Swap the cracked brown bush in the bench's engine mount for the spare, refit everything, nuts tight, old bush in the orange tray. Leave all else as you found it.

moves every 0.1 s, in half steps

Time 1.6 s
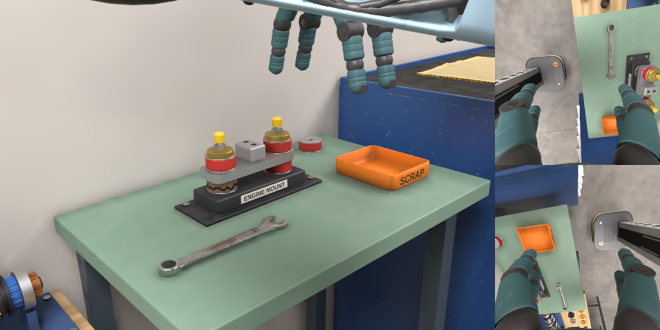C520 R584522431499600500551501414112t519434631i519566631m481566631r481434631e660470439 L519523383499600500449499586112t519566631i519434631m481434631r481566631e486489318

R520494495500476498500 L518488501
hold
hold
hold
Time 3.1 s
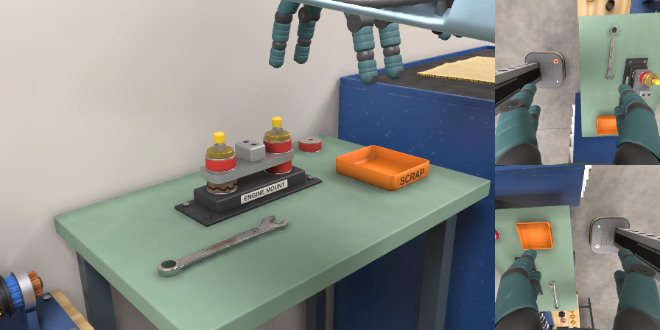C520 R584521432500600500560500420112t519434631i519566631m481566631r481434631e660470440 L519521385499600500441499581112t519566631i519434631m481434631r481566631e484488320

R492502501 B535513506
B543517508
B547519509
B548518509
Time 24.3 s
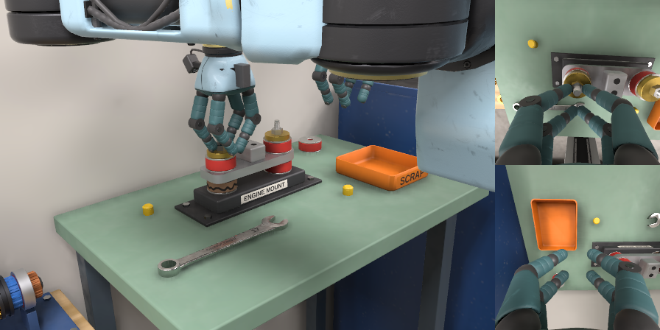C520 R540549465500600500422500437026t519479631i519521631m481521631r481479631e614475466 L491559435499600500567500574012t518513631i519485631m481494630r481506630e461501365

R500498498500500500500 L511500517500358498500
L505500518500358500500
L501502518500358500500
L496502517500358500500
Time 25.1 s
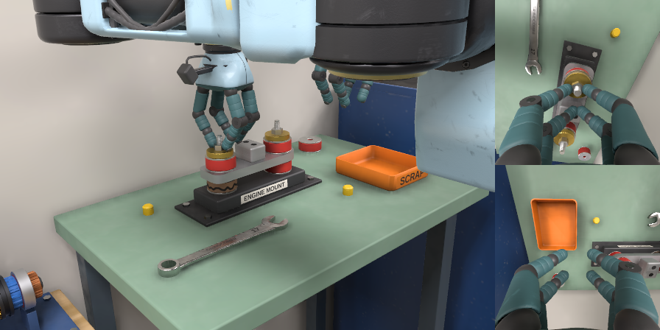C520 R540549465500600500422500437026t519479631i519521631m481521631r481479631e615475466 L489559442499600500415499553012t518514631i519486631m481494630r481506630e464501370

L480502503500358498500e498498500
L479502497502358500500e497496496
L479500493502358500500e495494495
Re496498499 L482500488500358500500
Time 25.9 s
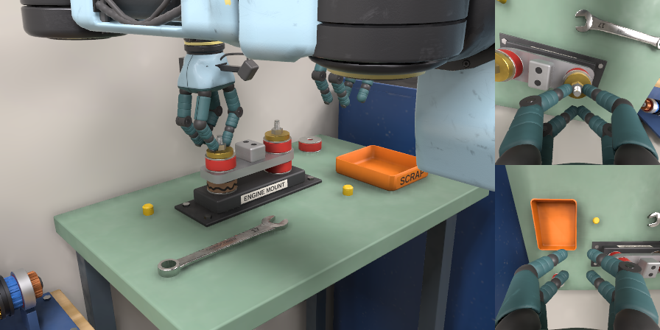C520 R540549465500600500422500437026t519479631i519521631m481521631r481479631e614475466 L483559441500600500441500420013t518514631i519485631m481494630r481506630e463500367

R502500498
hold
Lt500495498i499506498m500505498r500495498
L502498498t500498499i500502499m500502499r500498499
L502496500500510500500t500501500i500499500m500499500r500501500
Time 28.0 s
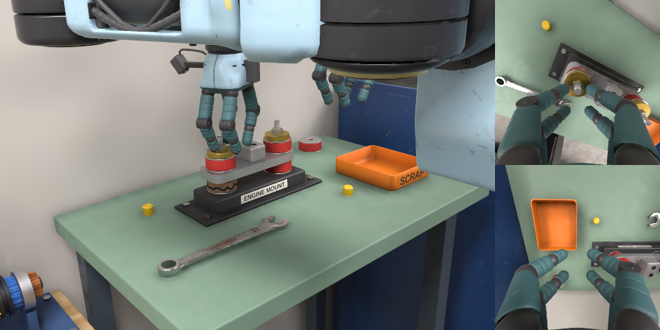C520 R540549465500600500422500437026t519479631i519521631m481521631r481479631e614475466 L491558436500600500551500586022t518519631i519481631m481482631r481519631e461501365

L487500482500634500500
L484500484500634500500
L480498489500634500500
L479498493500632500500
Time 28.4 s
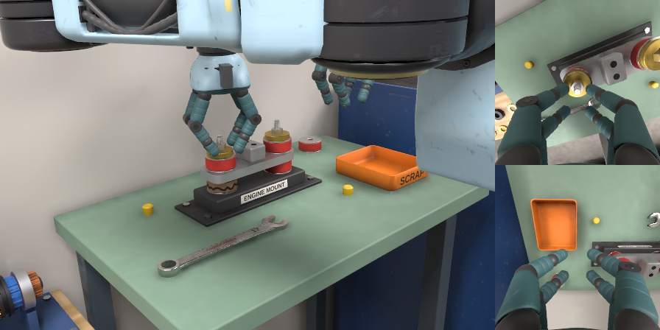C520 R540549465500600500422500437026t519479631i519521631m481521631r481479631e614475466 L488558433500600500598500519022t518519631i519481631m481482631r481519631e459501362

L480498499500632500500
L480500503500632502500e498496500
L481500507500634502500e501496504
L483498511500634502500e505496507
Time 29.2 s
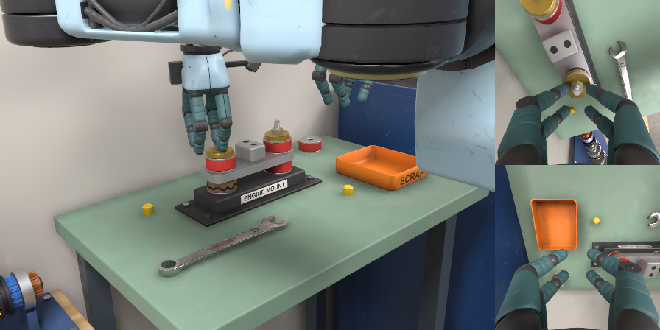C520 R540549465500600500422500437026t519479631i519521631m481521631r481479631e614475466 L483558437500600500526500403022t518519631i519481631m481482631r481519631e460501363

hold
hold
hold
L499500496500492502500t500496500i500505500m500504500r500496500
L499500496500486502500
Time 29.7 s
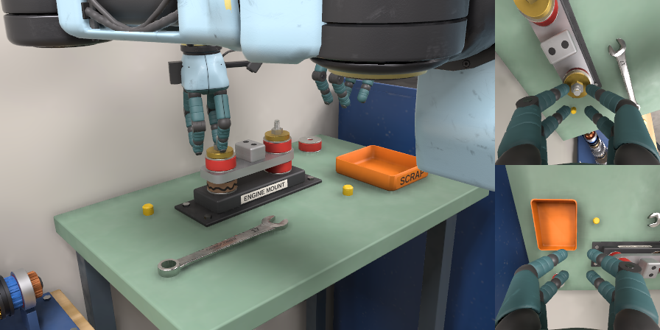C520 R540549465500600500422500437026t519479631i519521631m481521631r481479631e614475466 L483558437500600500525500403021t518518631i519482631m481482631r481518631e460501363

L499500496500486500500t500496500
L501500496500490500500t500496500i500505500m500504500r500496500
Lt500501500i500499500m500504500
L502502498500496500500t500501500r500496501
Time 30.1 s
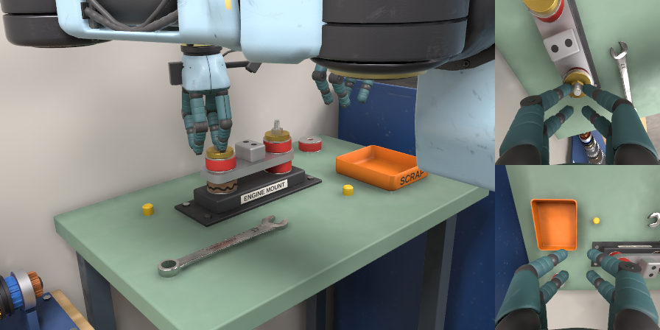C520 R540549465500600500422500437026t519479631i519521631m481521631r481479631e614475466 L483558437500600500531500405014t518515631i519485632m481487631r481514631e460501363

L500502498500496500500m500504501r500496501
L500502498500496500500m500504500r500496500
Lm500504500r500495500
L501502496500494500500m500505500r500495500
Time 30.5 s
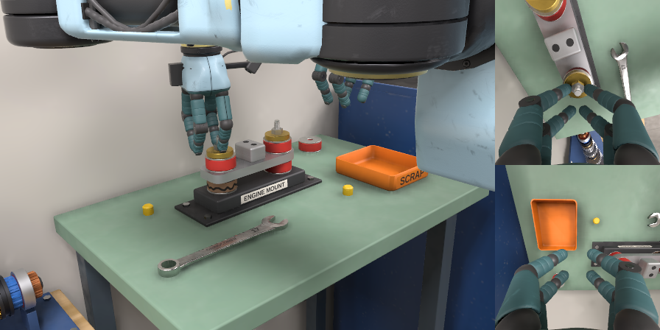C520 R540549465500600500422500437026t519479631i519521631m481521631r481479631e614475466 L482559437500600500533500406016t518516631i519484631m481491631r481509631e460501363

L503502493500476500500m500504500r500495500
L505502491500454500500t500498499i500503499m500501499r500498499
L508502487500418500500t500495499i500508498m500506497r500493497
L512502484500390500500t500494498i500509497m500507496r500492496
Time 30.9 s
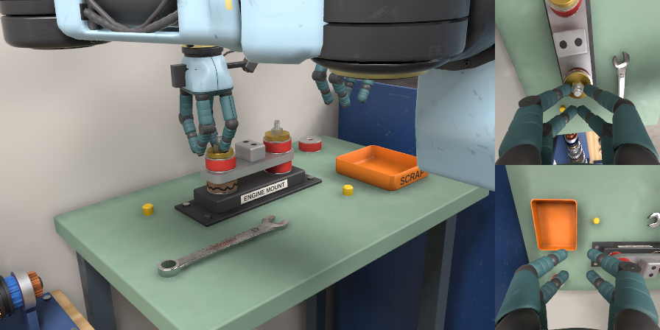C520 R540549465500600500422500437026t519479631i519521631m481521631r481479631e614475466 L483559436500600500556500417015t518515631i519485631m481493631r481506631e460501363

L516500484500370500500
L520500487500364500500
L523500491500362500500
L524500497500364500500
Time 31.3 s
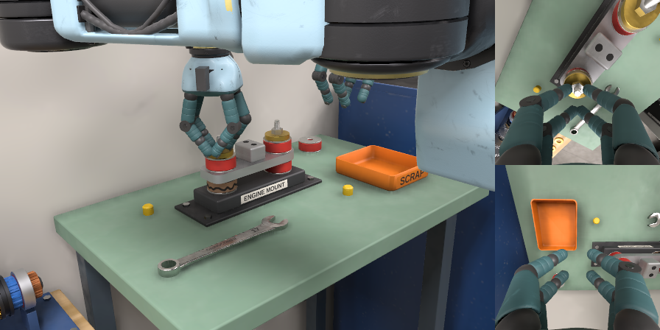C520 R540549465500600500422500437026t519479631i519521631m481521631r481479631e614475466 L486559434500600500599500485013t518515630i519485631m481494630r481506631e459502362

L522500501500364500500
L521500505500364500500
L520500509502362500500e509498517
L516500514502362500500e511496519
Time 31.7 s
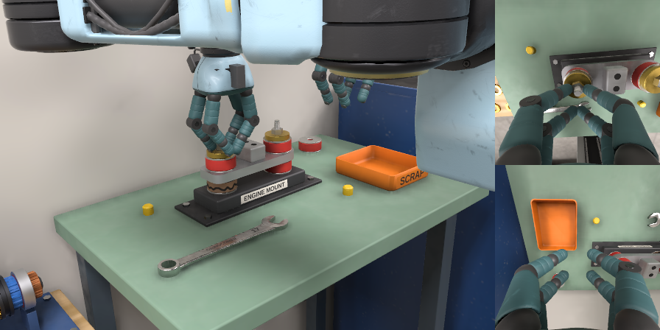C520 R540549465500600500422500437026t519479631i519521631m481521631r481479631e614475466 L490559435500600500576500565013t518515630i519485631m481494630r481506631e460502364

L512500516500364500500e511498521
L509500517500364500500e513500520
L503500520500364500500e513502518
L499500518502364500500e512500516
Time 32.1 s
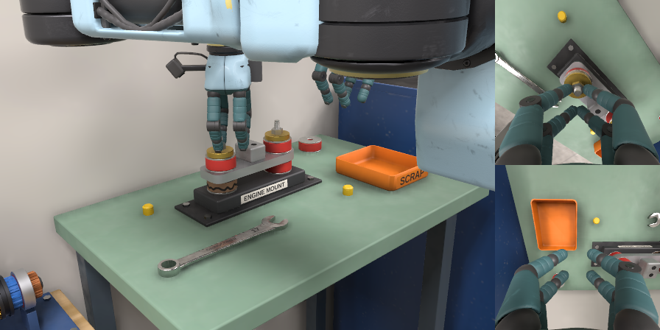C520 R540549465500600500422500437026t519479631i519521631m481521631r481479631e614475466 L492559438499600500501500600013t518515630i519485631m481494630r481506631e463501367

L494500517502362500500
L490500516502362500500
L486500514500364500500
L483500511500364500500
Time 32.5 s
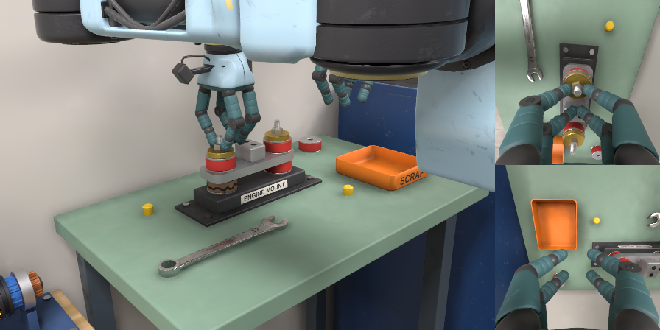C520 R540549465500600500422500437026t519479631i519521631m481521631r481479631e614475466 L490559442499600500425500566013t518515630i519485631m481494630r481506631e464501369

L481500507502364500500
L480500501502364500500
L479500497502364500500
L479500493500364500500
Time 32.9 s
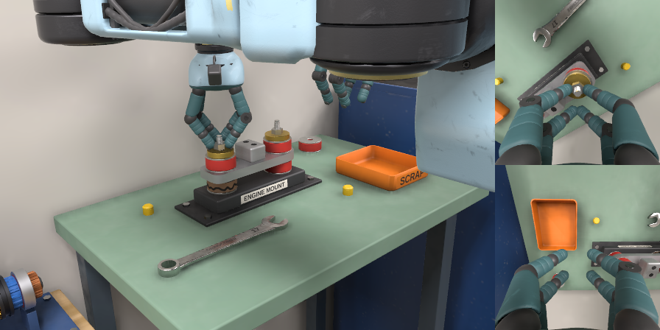C520 R540549465500600500422500437026t519479631i519521631m481521631r481479631e614475466 L486559443500600500401500488013t518515630i519485630m481494630r481506631e464501369

L480500489500364500500
L484500486502370500500
L490500487502410500500
L495500493
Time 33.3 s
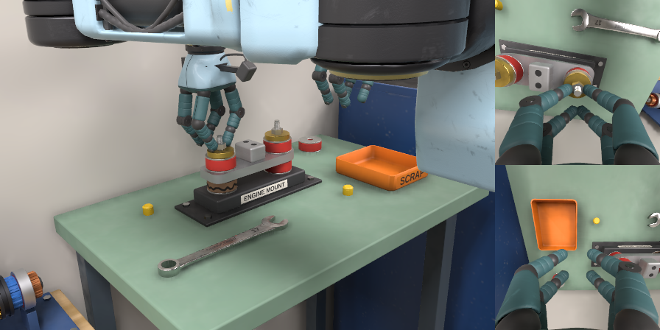C520 R540549465500600500422500437026t519479631i519521631m481521631r481479631e614475466 L483559441500600500437500422013t518515630i519485631m481494630r481506631e462502367

L499500496500488500500
hold
hold
L500498498t500497499i500506498m500505498r500495498
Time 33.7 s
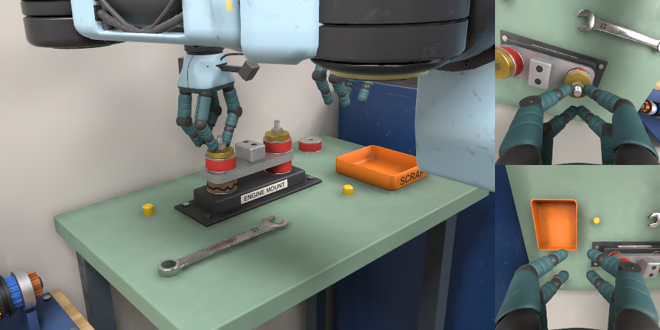C520 R540549465500600500422500437026t519479631i519521631m481521631r481479631e614475466 L483559441500600500442500419013t518515630i519485631m481494630r481506631e462502367

L502496498500510500500t500499499i500502499m500502499r500498499
L507494503500548500500t500501500i500499500m500499500r500501500
L511496508500592500500t500503500i500497500m500497500r500503500
L518498510500620500500t500505500i500495500m500495500r500505500
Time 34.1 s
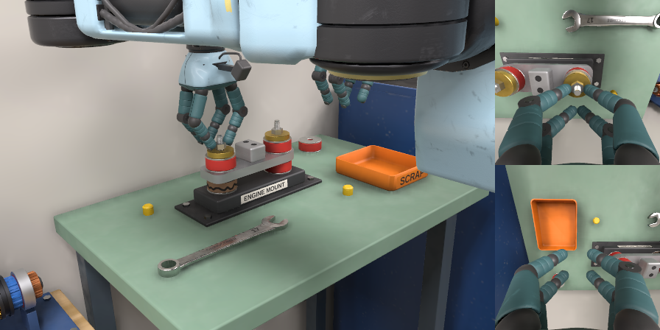C520 R540549465500600500422500437026t519479631i519521631m481521631r481479631e614475466 L484558442500600500423500437016t518516630i519484631m481492631r481507631e463501368

L521498505500630500500i500496500
L520498501500632500500t500501500i500499500m500491500r500510500
L522498497500634500500
L521500493500634500500m500494500r500507500e501496504
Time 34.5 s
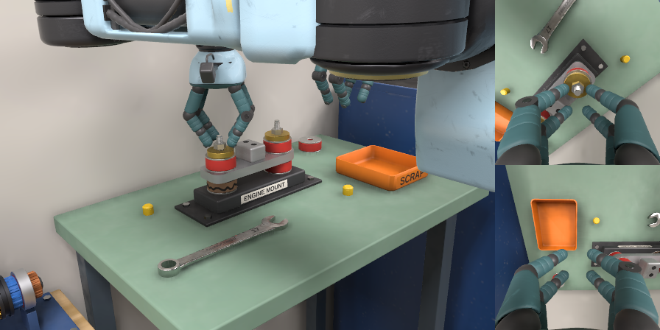C520 R540549465500600500422500437026t519479631i519521631m481521631r481479631e614475466 L488558443500600500403500524022t518519630i519481631m481484630r481516631e464502370

L521500489500634500500e500496500
L518500485500632500500e497498496
L515500482500632500500t500500501m500499500r500501500e497498492
L511498480500632500500
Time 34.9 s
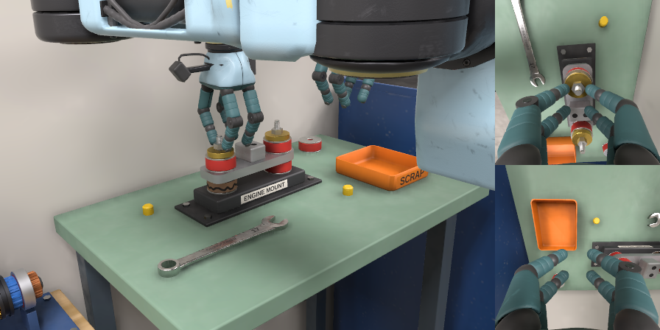C520 R540549465500600500422500437026t519479631i519521631m481521631r481479631e614475466 L491558440500600500452500588021t518519631i519481631m481482631r481519631e464501369

L507498479500634500500
L501498478500634500500
L497500476500632500500
L493500477500632500500
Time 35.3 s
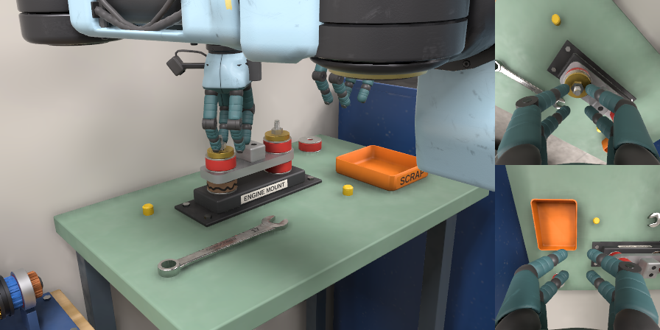C520 R540549465500600500422500437026t519479631i519521631m481521631r481479631e614475466 L491558437500600500533500594021t518519631i519481631m481481631r481519631e462501366

L491500477500632500500
L487498482500634500500
L484498484500634500500
L482498490500634500500
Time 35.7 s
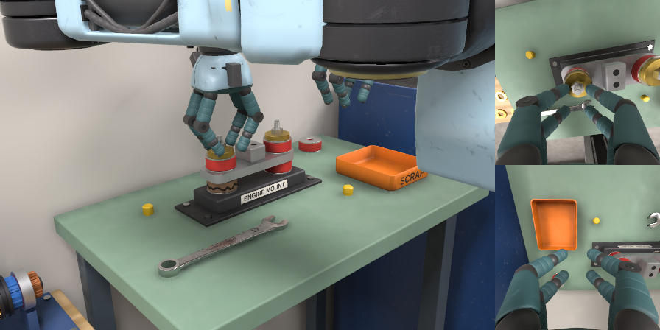C520 R540549465500600500422500437026t519479631i519521631m481521631r481479631e614475466 L489558434500600500592500539021t518519631i519481631m481481631r481519631e460501363

L481500493500632500500
L480500499500632500500
L480498501500632502500
L481498507500634502500
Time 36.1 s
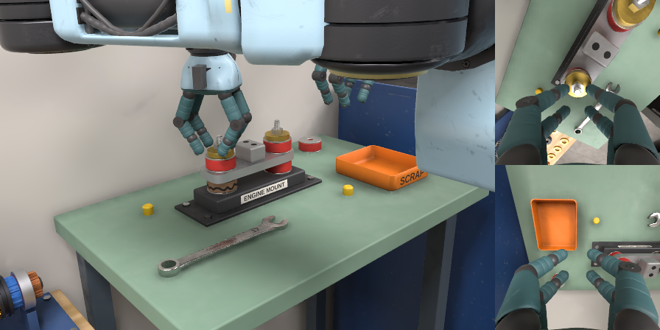C520 R540549465500600500422500437026t519479631i519521631m481521631r481479631e614475466 L486558434500600500595500468021t518519631i519481631m481481631r481519631e459502362

L483498511500634502500
L486500514500634500500
L490500514500626500500
L495498509500586500500
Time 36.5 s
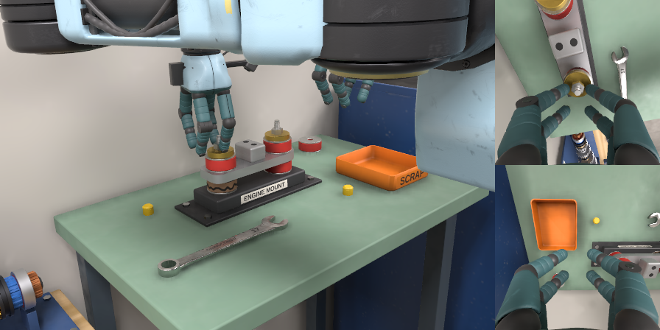C520 R540549465500600500422500437026t519479631i519521631m481521631r481479631e614475466 L483558437500600500533500406021t518519631i519481631m481481631r481519631e460502363

L499498504500542502500
hold
L500500498500502500500
hold
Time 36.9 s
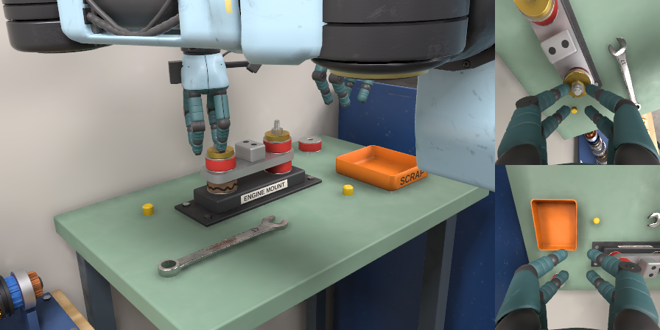C520 R540549465500600500422500437026t519479631i519521631m481521631r481479631e614475466 L482558437500600500523500403021t518519631i519481631m481481631r481519631e460502364

hold
Lt500495500i500504500m500504500r500495500
hold
L502500498t500495500
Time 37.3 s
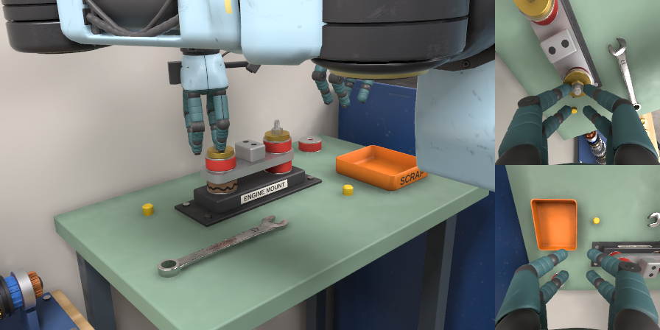C520 R540549465500600500422500437026t519479631i519521631m481521631r481479631e614475466 L482558437500600500523500403015t518515631i519484631m481484631r481515631e460502363

Lt500499499i500504500m500504500r500495500
L502500498500498500500i500499500m500504500r500495500
L502502498500496500500r500495500
L502502498500496500500m500504500r500495500
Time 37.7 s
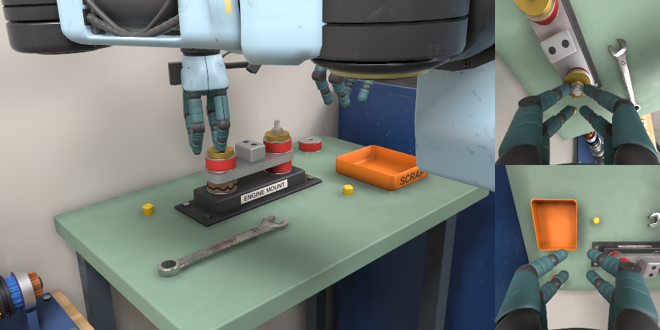C520 R540549465500600500422500437026t519479631i519521631m481521631r481479631e614475466 L482559437500600500525500403016t518515631i519483631m481488631r481510631e460502364

L501500496500496500500t500501500m500504500r500495500
L499500496500496500500r500495500
L499500496500492500500m500504500r500496500
L501500496500476500500m500504500
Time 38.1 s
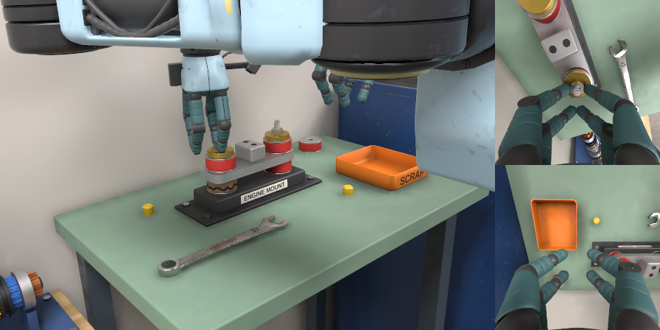C520 R540549465500600500422500437026t519479631i519521631m481521631r481479631e614475466 L482559437500600500529500404017t518516631i519483631m481491631r481506631e460502363

L505500491500454500500e498494498
L508500487500418500500t500499500i500501500m500501500r500497499
L512500482500388500500t500496499i500507498m500506497r500492496
L516500484500370500500t500495498i500508497m500508496r500490495
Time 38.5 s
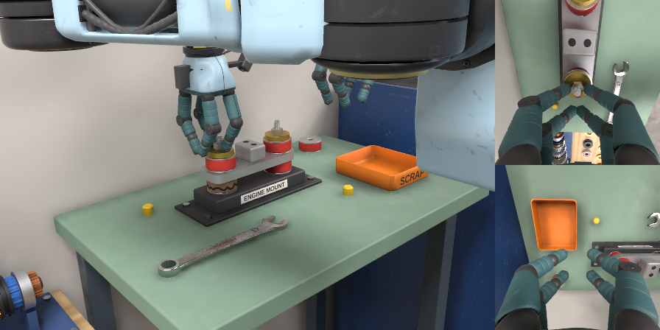C520 R540549465500600500422500437026t519479631i519521631m481521631r481479631e614475466 L484559435500600500573500432016t518516631i519484631m481493631r481505631e459501362

L520500487500364500500
L523500493500362500500i500507498
L523498495500362500500
L522498499500362500500
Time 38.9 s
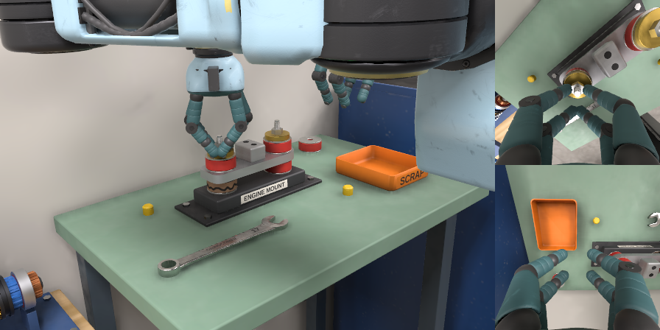C520 R540549465500600500422500437026t519479631i519521631m481521631r481479631e614475466 L487559434500600500600500500013t518515630i519485630m481493631r481505631e459502362

L521498505500360500500
L520498509500360500500
L518500512502360500500e509496519
L514500516502362500500
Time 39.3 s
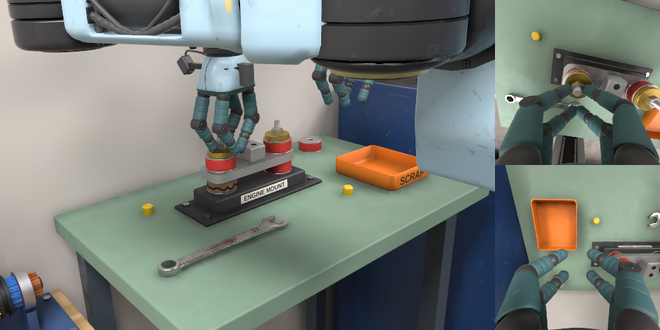C520 R540549465500600500422500437026t519479631i519521631m481521631r481479631e614475466 L491559436500600500555500583013t518515630i519485630m481493631r481505631e461502365

L509498517500362500500
L505498520500362500500
L501500520500362500500
L495500519500362500500
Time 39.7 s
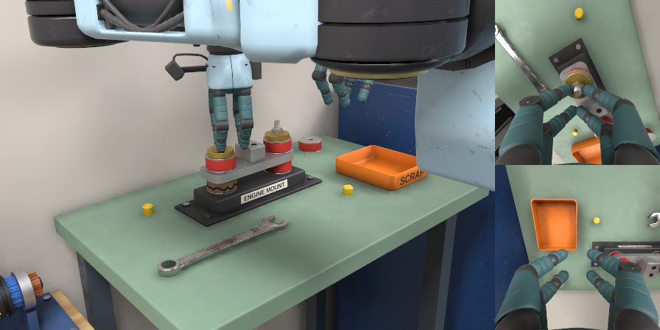C520 R540549465500600500422500437026t519479631i519521631m481521631r481479631e614475466 L492559440500600500473500596013t518515630i519485630m481493631r481505631e463502368

L490500518500362500500
L486498514500360500500
L483498511502360500500
L481498507502362502500
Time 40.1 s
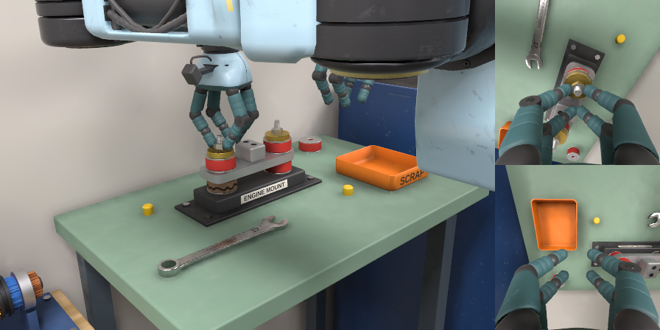C520 R540549465500600500422500437026t519479631i519521631m481521631r481479631e614475466 L489559443500600500409500541013t518515630i519485630m481493631r481505631e464502370

L478500501502362502500
L479500497500362500500
L479500493500362500500e493496493
L480498489500362500500e493494491
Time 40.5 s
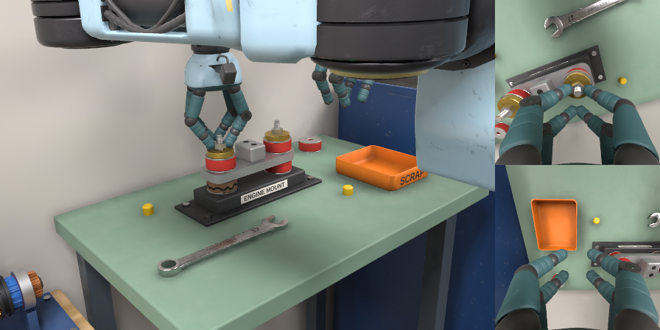C520 R540549465500600500422500437026t519479631i519521631m481521631r481479631e614475466 L485559442500600500409500458013t518515630i519485630m481493631r481505631e464502369

L484498486500370500500
L490500487502408500500
hold
L499500496500486500500
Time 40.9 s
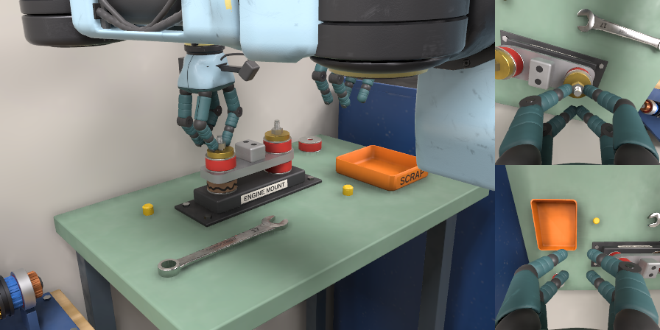C520 R540549465500600500422500437026t519479631i519521631m481521631r481479631e614475466 L483559441500600501442500419013t518515630i519485630m481493631r481505631e462501367

hold
hold
L500496498500502500500t500497500i500505499m500505498r500494498
L502494498500510500500t500499500i500502499m500502499r500498499
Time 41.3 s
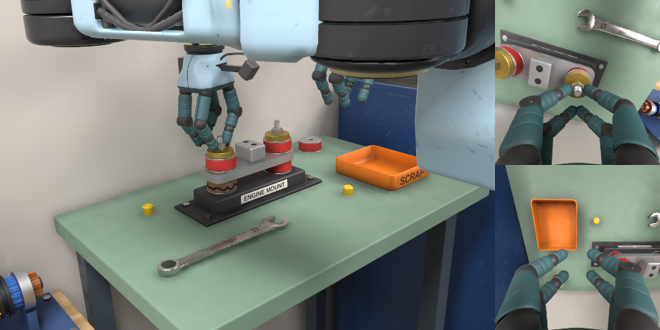C520 R540549465500600500422500437026t519479631i519521631m481521631r481479631e614475466 L483559441500600500442500419014t518515630i519485631m481493631r481505631e462501367

L507496503500548500500t500501500i500499500m500499500r500501500
L511496506500592500500t500503500i500497500m500497500r500503500
L517498508500622500500t500505500i500496500m500496500r500504500
L521498507500630500500m500496500
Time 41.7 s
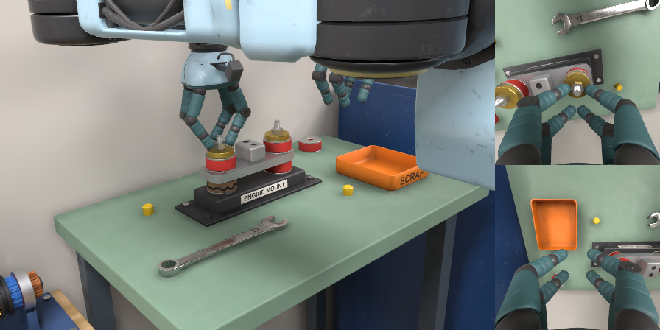C520 R540549465500600500422500437026t519479631i519521631m481521631r481479631e614475466 L485558442500600500407500462021t518519630i519482631m481490631r481508631e463501369

L523500503500632500500t500500499
L522498499500632500500t500498500i500501500m500493500r500510500
L521498493500634500500t500499500i500501500m500493500
L519498489500634500500
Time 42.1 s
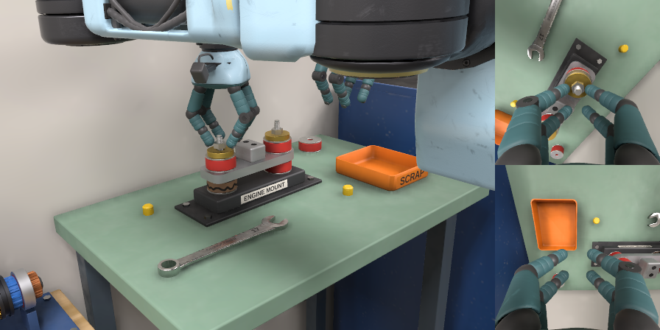C520 R540549465500600500422500437026t519479631i519521631m481521631r481479631e614475466 L489558442500600500410500543020t518518630i519482631m481483631r481516631e464501370

L516500486500634500500t501501501i500499500
L515500482500632500500i500499500r500502500
L511500478500632500500
L507498477500632500500
